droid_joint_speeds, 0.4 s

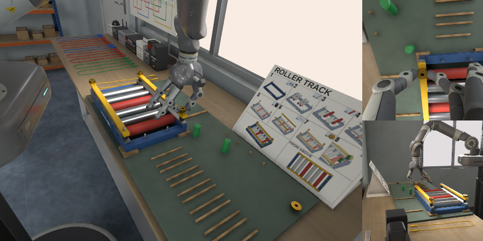R joints 14 59 57 104 -79 63 -138, 537 252 945, 0 0 -100, -98 -22 0, 20, tips 0 -24 176, 30 112 167, 0 20 177, -30 116 164. Torso joints 870. Base. Camera 341 -391 1363, 24 78 -58, 97 -24 8

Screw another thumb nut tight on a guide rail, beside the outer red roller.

[-0.22, -0.24, -0.36, 0.00, 0.46, -0.30, 1.75, 0.96, 0.000, 0.000, 0.000, 0.000, -0.006, 0.005, 0.000, 0.000, 0.000, 0.000, -0.024, 0.016, -0.002, 0.000, 0.000, 0.000]
